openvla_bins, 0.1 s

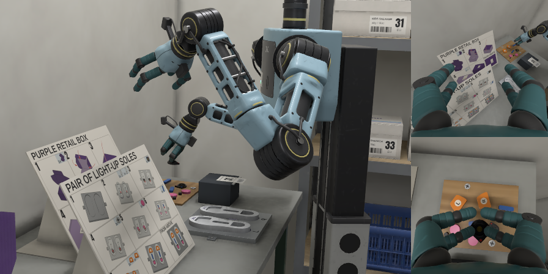R -138 78 2053, -53 80 27, 21 -19 96, 4, tips 19 -12 107, 19 9 107, -19 15 109, -19 -15 109. L -116 -134 1377, -49 42 76, 81 -9 58, 85, tips 19 51 131, 19 -51 131, -19 -51 131, -19 51 131. Base. Camera 592, 3 -98 -19

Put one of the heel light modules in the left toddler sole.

134 130 117 128 114 124 10 128 128 128 128 128 128 128 128 128 128 128 128 128 128 128 128 128 128 196 128 128 128 128 128 128 128 128 128 128 128 128 128 128 128
